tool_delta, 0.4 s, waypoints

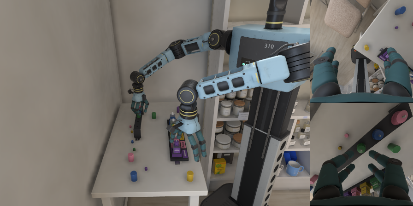R -116 630 1116, 1 100 0, 65 0 76, 32, tips 18 -24 131, 19 24 131, -19 24 131, -19 -24 131. L 99 499 606, 0 100 0, -59 0 81, 112, tips 19 66 131, 19 -66 131, -19 -66 131, -19 66 131. Base. Camera 741, -2 46 89, 100 4 0

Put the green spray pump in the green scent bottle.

R501500520501501500492t500505500i500496500m500495500r500505500 L500500500500500500500 B500500500
